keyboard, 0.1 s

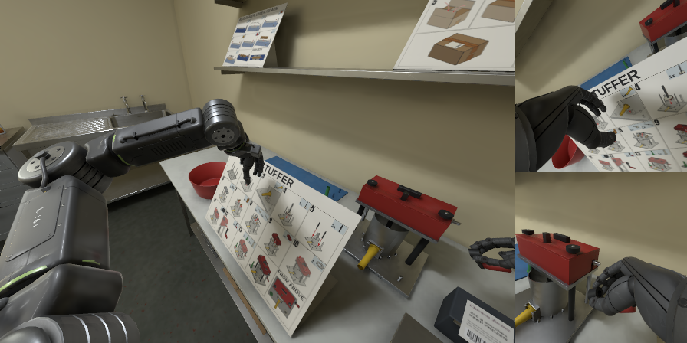R 547 401 266, -33 79 51, 61 -24 76, 13, tips 13 25 104, 21 50 105, 4 50 105, -9 36 47, -18 35 42. L -14 277 424, 0 100 -1, -50 -1 -87, 36, tips 13 -15 104, 20 -64 106, 5 -64 105, -8 -34 55, -18 -33 50. Base. Head 30 31. Camera 600, 0 52 85, 100 0 0

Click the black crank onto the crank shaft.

R> d6 r1 w6 e2 j4 x13 thumb 0 1 -1
